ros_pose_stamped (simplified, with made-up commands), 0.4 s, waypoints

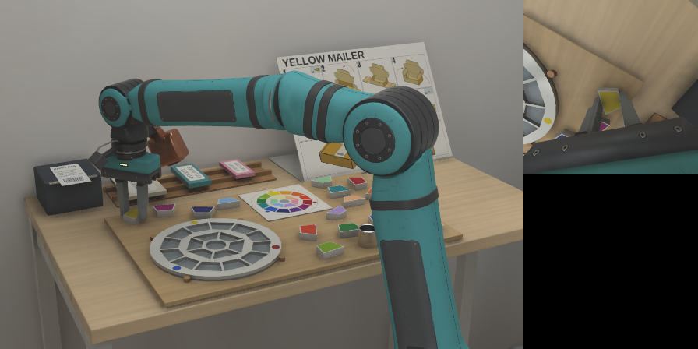R 490 526 33, 0 0 -100, 47 88 0, 31. Camera -981 401 667, 93 -8 -36, -9 -100 0
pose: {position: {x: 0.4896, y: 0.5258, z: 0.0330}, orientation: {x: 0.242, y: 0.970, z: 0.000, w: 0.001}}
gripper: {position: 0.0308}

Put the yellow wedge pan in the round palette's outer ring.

pose: {position: {x: 0.4890, y: 0.5252, z: 0.0466}, orientation: {x: 0.235, y: 0.972, z: -0.001, w: 0.000}}
gripper: {position: 0.0000}
